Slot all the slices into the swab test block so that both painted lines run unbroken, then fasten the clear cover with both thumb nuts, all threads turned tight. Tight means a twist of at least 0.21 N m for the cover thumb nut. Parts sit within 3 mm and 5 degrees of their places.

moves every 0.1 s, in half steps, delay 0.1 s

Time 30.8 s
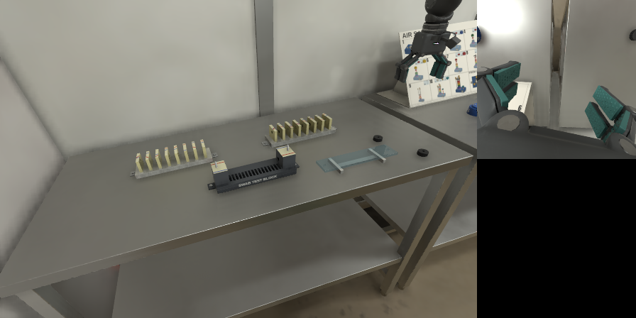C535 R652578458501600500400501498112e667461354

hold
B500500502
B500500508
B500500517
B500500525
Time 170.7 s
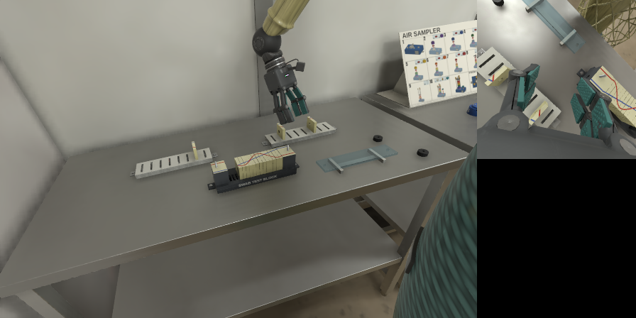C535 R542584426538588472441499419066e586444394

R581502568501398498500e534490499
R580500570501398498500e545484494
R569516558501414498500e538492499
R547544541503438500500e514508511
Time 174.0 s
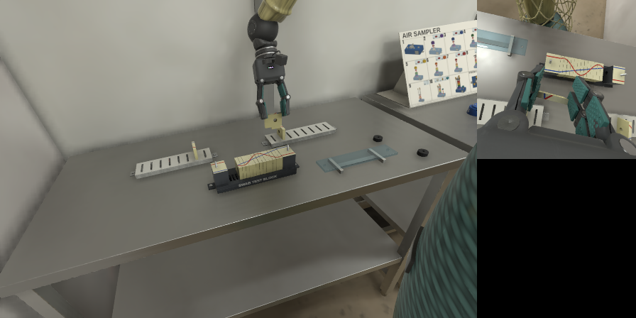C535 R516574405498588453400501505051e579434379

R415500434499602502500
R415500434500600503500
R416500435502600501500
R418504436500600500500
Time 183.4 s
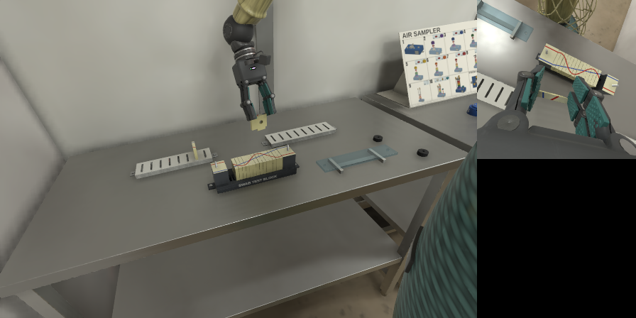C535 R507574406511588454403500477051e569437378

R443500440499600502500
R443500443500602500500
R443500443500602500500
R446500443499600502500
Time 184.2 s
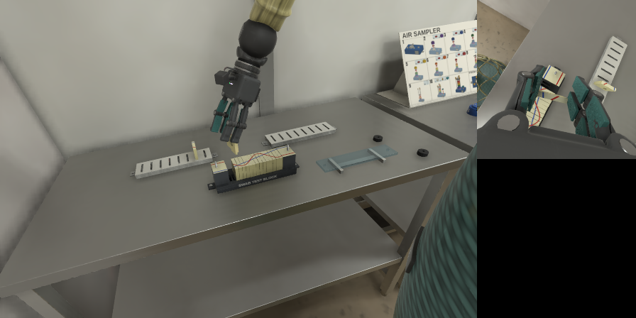C535 R484575382456588483465500594051e567426354

R495532496
hold
hold
hold
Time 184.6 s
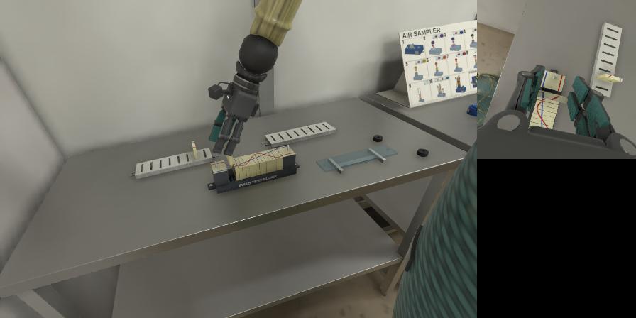C535 R483580381453588488474500597051e568428359

R500500500
hold
R502500501
R502500501
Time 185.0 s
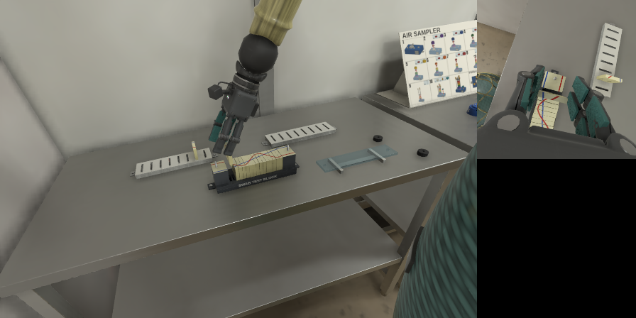C535 R483580381454588488474500597051e568428359

hold
hold
hold
hold
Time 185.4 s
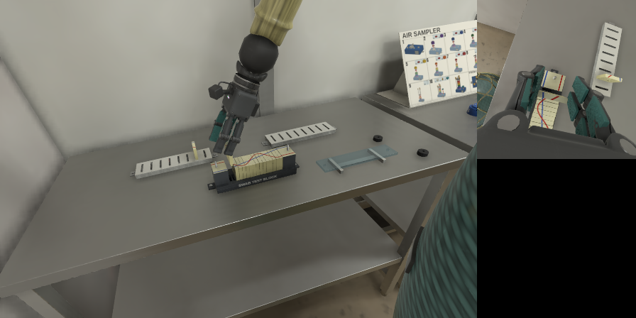C535 R483580381454588488474500597051e568428359

R500512500
R500524500
R500534500
R502538501
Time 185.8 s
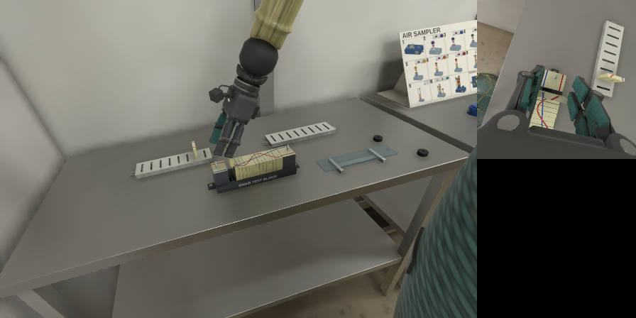C535 R483584381454588488474500596051e568431366

R503534500
R503526500
R503514500
hold
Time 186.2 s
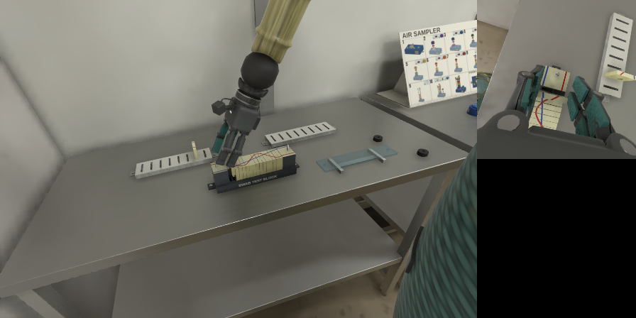C535 R484591381454588488474500597051e569436376

hold
hold
hold
hold
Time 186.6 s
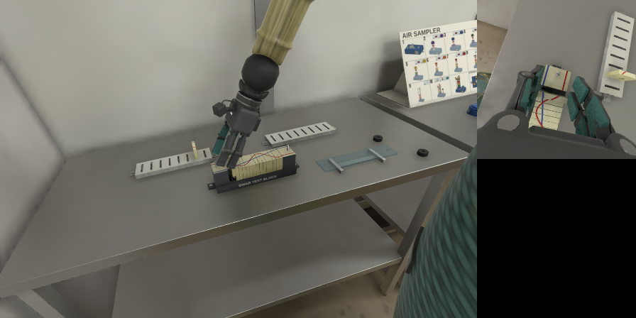C535 R484591381454588488474500597051e569435375

R500498497
R498498496
hold
R498500499
hold
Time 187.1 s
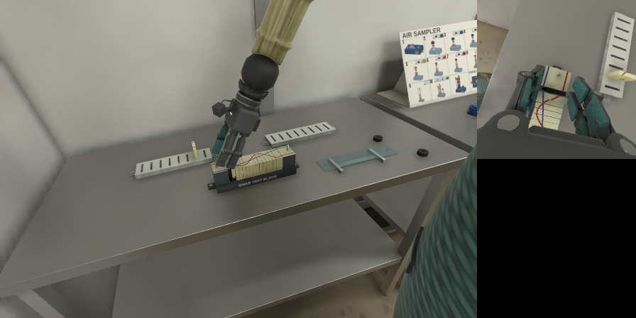C535 R483591381454588488474500597051e569435375

hold
R501502498
R503504500
R502508501
R500514500
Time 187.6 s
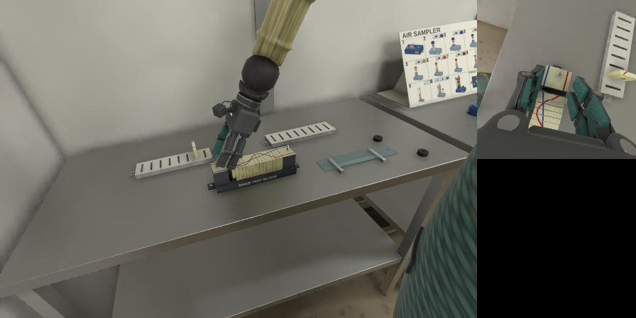C535 R484592381454588488474500597051e569436377

R500518500
R500516500
R500510500
hold
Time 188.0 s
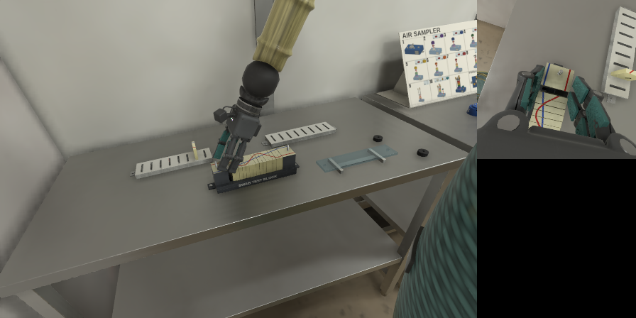C535 R484595381454588487474500597051e570439382

hold
R500502500500500500515
hold
hold
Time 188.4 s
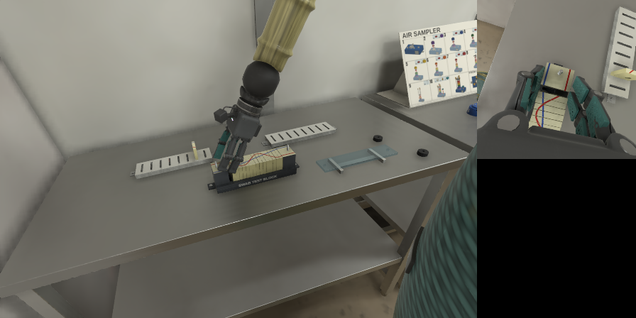C535 R484595381454588488474500597065e570440383

hold
R498486499
R500466500
R494454505500480500500
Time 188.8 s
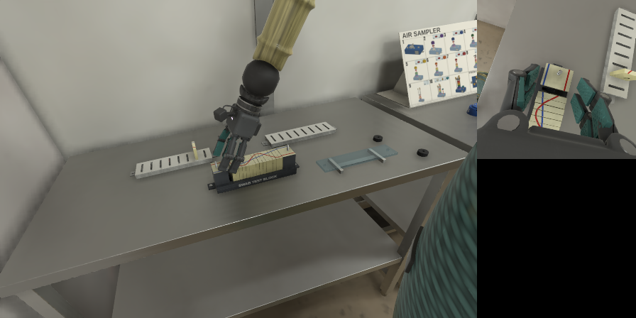C535 R484592381453588487474500597066e570436377

R482454514500448500500
R475468526501422498500
R474486533501410498500
R475498536500404500500
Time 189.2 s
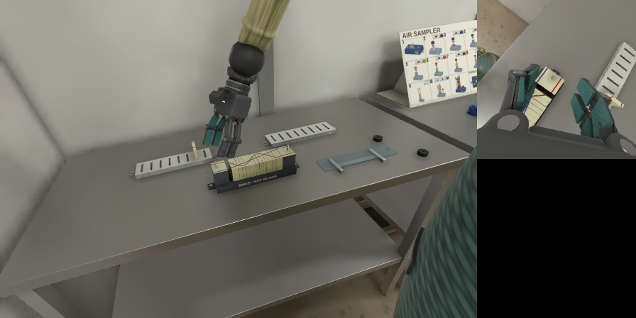C535 R479584386466588467429499570066e558436367

R473502535500402500500e439554536
R471502534500404500500
R471502534500404500500
R475500536500404500500
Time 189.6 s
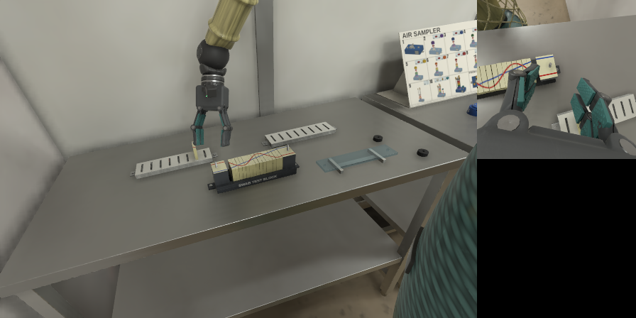C535 R473584394498588452400499504066e546448375

R473502538500404500500
R470502535500404500500
R471502534500402500500
R473502535502402501500
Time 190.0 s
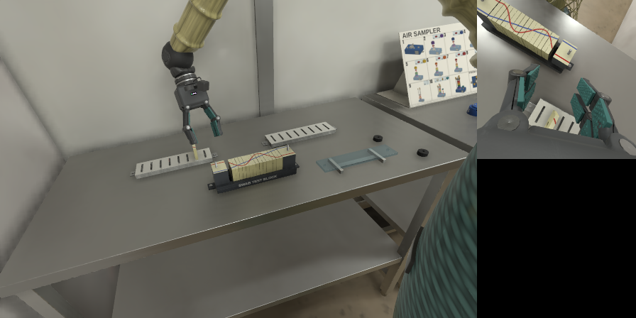C535 R467584402531588463424499435066e534460378

R472502536502404501500
R471500538502404501500
R469502537503404500500
R471512534503410500500
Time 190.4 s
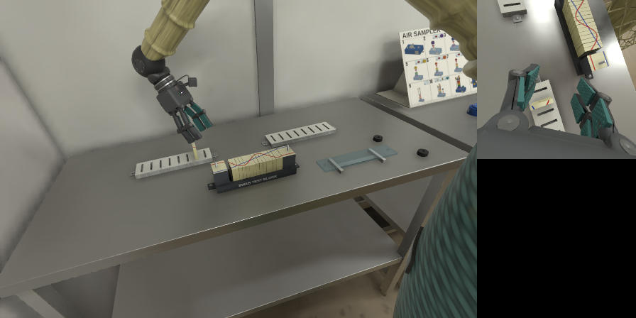C535 R461584411547588494487500401066e525465375

R478534526500428500500
R485552516500452500500
R494556508502476501500
R500542500
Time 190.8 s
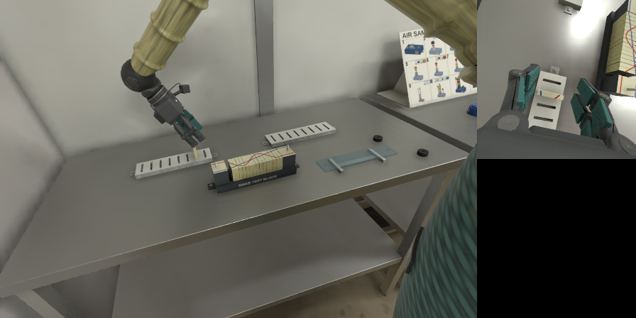C535 R457594415547588512526499403066e521470374

R500518497
hold
hold
R500500500500500500460
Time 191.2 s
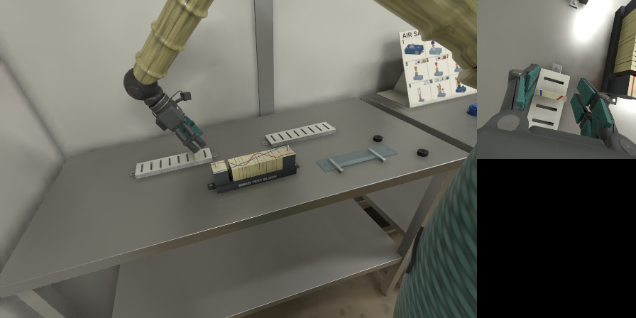C535 R457596415546588512526500403066e520471374

R500500500500500500460
R501500498500500500460
R501500498500500500460
R500498500500500500490
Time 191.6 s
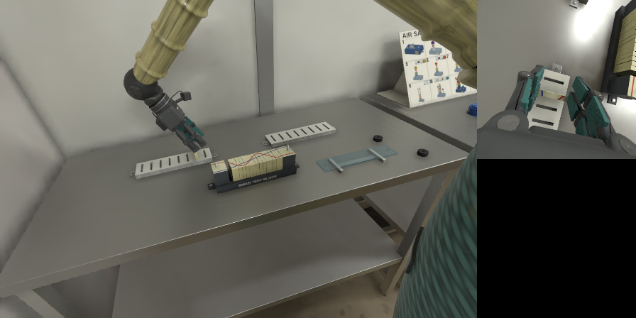C535 R457596415546588513526500403051e520471374

R500478500500500500490
R500452500500502500490
R504416495500508500500
R507394491500518500500
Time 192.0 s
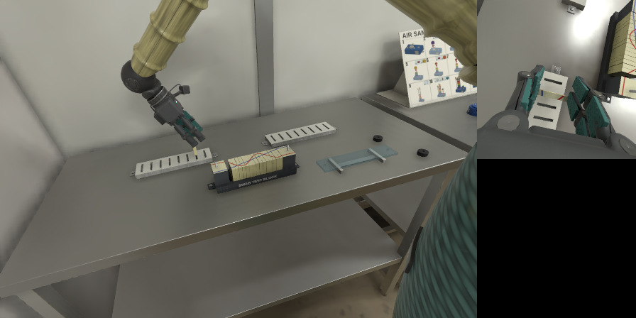C535 R458586415547588511524500403051e523466373

R514414478500548500500e532464497
R521454466498582499500e524484511
R527486462497596498500
R525496461497598500500
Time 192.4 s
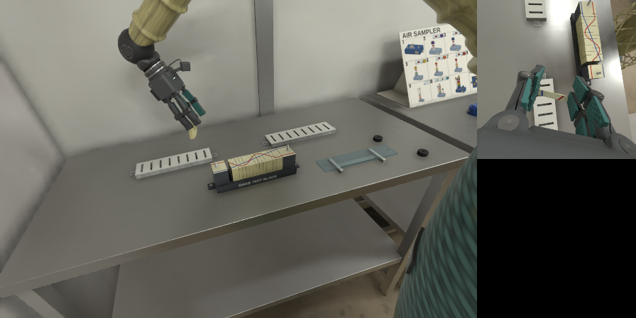C535 R461574409546588491481501402051e528460372

R528498458498600499500
R528498458498600499500
R523500460499600502500
R523500460499600502500
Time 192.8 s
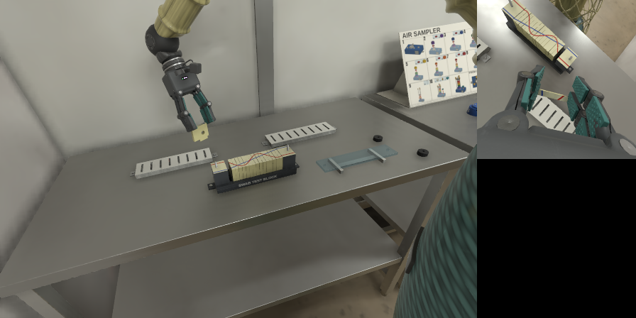C535 R467574401528588462419500441051e535455374

R525498461498600499500
R525500461498600499500
R524500463500600500500
R525500464500600500500
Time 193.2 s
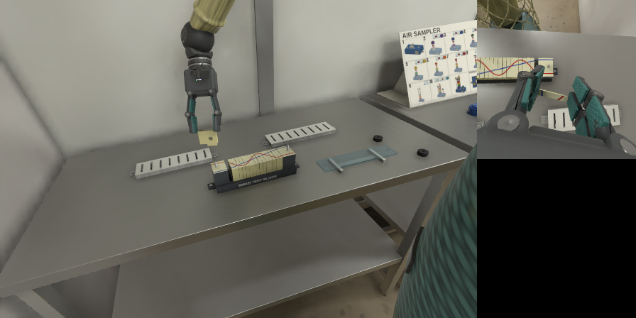C535 R473574391489588453403500522051e551440367

R527498465500600500500
R527500465500598500500
R527502465500598500500
R526506467500594500500e533460432
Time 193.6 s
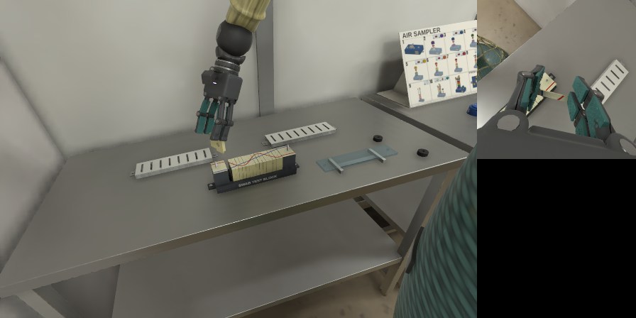C535 R478574384460588473445500583051e562428355

R520522478501564498500e516482469
R510540487501532498500e506506522
R501534498498512499500e501512531
Re502506514
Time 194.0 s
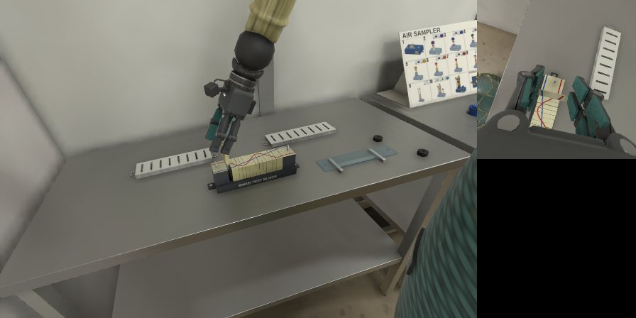C535 R481579380454588488474500596051e564427353

R501498498500500500500
hold
hold
R500508503
